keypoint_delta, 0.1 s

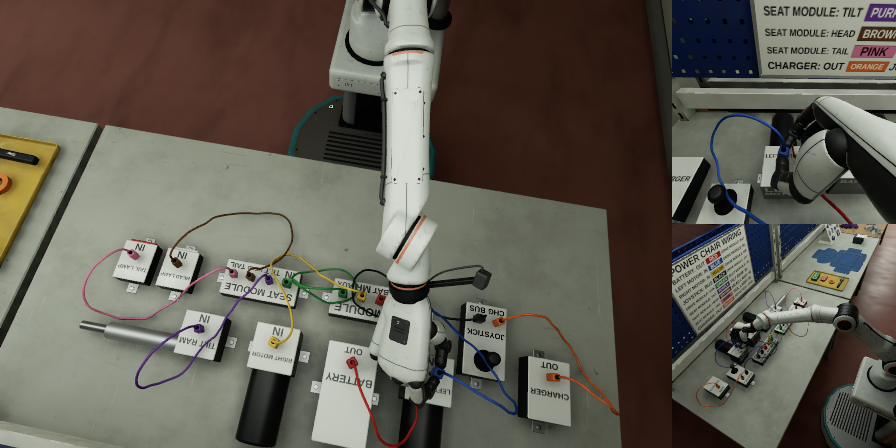R 196 807 30, 48 84 -25, -46 0 -89, 3, tips 25 49 154, 26 82 156, 9 64 88, -14 61 79, -31 59 72. Base. Camera 1790, 1 93 37, 100 -1 0

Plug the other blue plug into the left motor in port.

R500508500499499494503499502t501507498i501493496m500500501r500500500l501500501 B500500500
